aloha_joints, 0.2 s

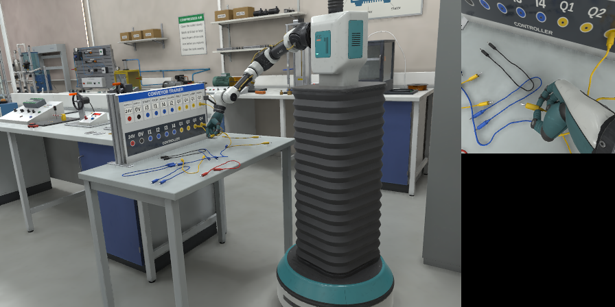R joints -35 73 95 71 -34 90, 324 -516 850, 25 65 -72, 29 -76 -58, 1, tips 18 35 106, 19 57 108, 6 45 63, -10 43 56, -22 42 51. Torso joints 432. Base. Camera 1356 1169 1256, -54 -81 -25, -82 57 -6
[-0.613, 1.267, 1.666, 1.236, -0.599, 1.576, 0.01, 0.018, 0.035, 0.106, 0.019, 0.057, 0.108, 0.006, 0.045, 0.063, -0.010, 0.043, 0.056, -0.022, 0.042, 0.051, 0.432, 0.000, 0.000, 0.000]

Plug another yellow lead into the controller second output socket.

[-0.603, 1.230, 1.706, 0.908, -0.648, 1.962, 0.00, 0.019, 0.041, 0.103, 0.020, 0.051, 0.105, 0.006, 0.045, 0.063, -0.010, 0.043, 0.056, -0.022, 0.042, 0.051, 0.432, 0.000, 0.000, 0.000]
